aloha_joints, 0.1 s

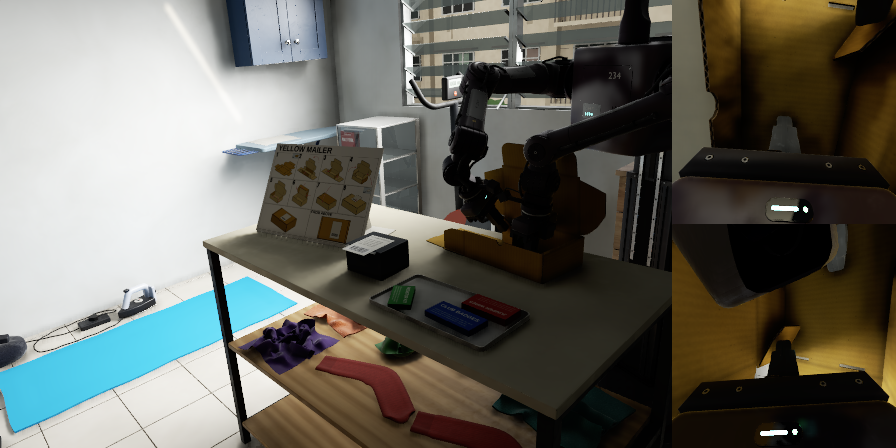R joints 96 0 -125 63 -72 57 43, 432 -5 861, -58 14 -80, 79 31 -52, 0. L joints 95 37 -116 103 -60 1 81, 450 126 816, 0 -13 -99, -96 -27 3, 0. Torso joints 699. Base. Camera 1218 1077 1337, -27 -91 -32, -95 32 -9
[1.655, 0.646, -2.025, 1.805, -1.042, 0.023, 1.411, 0.00, 1.684, 0.001, -2.190, 1.095, -1.252, 0.995, 0.751, 0.00, 0.699, 0.000, 0.000, 0.000]

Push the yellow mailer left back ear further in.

[1.636, 0.643, -2.036, 1.790, -1.024, 0.013, 1.398, 0.00, 1.689, 0.024, -2.195, 1.093, -1.239, 0.981, 0.729, 0.00, 0.698, 0.000, 0.000, 0.001]
